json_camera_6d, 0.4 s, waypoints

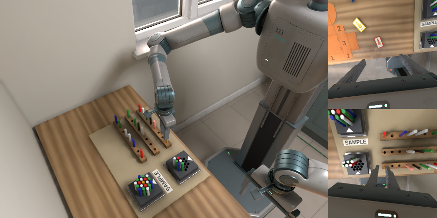R 4 122 1134, 1 68 73, -40 -67 63, 26. L 307 318 764, 1 68 73, -58 -59 56, 128. Base. Camera 1049, -1 -68 -73
{"right": {"position": [0.004, 0.122, 1.134], "rotation": [-0.917, 0.295, -0.269, -0.400, -0.668, 0.628], "gripper": 0.026}, "left": {"position": [0.307, 0.318, 0.764], "rotation": [-0.815, 0.427, -0.392, -0.580, -0.594, 0.558], "gripper": 0.128}, "base": [0.000, 0.000, 0.000]}

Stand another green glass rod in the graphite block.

{"right": {"position": [-0.076, 0.015, 1.236], "rotation": [-0.917, 0.296, -0.268, -0.400, -0.671, 0.625], "gripper": 0.026}, "left": {"position": [0.307, 0.318, 0.764], "rotation": [-0.815, 0.427, -0.392, -0.580, -0.593, 0.559], "gripper": 0.128}, "base": [0.000, 0.000, 0.000]}
